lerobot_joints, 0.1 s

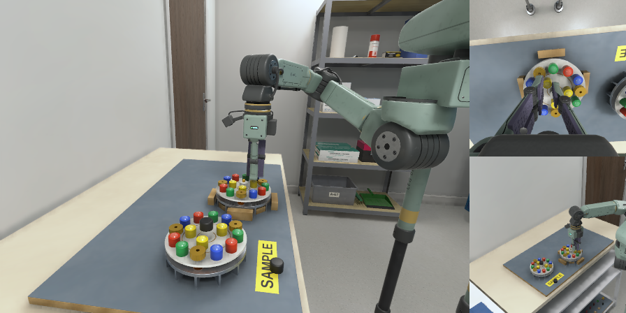R joints 70 109 -71 128 -64 92 67, 571 -2 99, 0 0 -100, 8 100 0, 15. Torso joints 618. Base. Camera 542 596 315, 13 -95 -28, -99 -14 2
{"j1.pos": 69.8, "j2.pos": 109.2, "j3.pos": -71.2, "j4.pos": 128.1, "j5.pos": -63.7, "j6.pos": 92.1, "j7.pos": 66.8, "grip.pos": 13, "t1.pos": 618.5, "forward.pos": 0.0, "left.pos": 0.0, "turn_left.pos": 0.0}

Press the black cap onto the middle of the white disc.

{"j1.pos": 66.7, "j2.pos": 111.3, "j3.pos": -69.9, "j4.pos": 127.9, "j5.pos": -61.4, "j6.pos": 91.8, "j7.pos": 70.2, "grip.pos": 27, "t1.pos": 618.6, "forward.pos": 0.0, "left.pos": 0.1, "turn_left.pos": 0.0}
